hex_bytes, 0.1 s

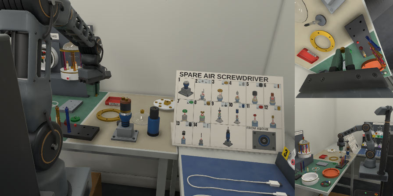R -211 284 776, 1 100 0, -54 0 -84, 10. Base. Camera 447, 2 36 93, 100 -5 0

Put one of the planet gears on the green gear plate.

77180F84D7F07EE5E5FFF800800800
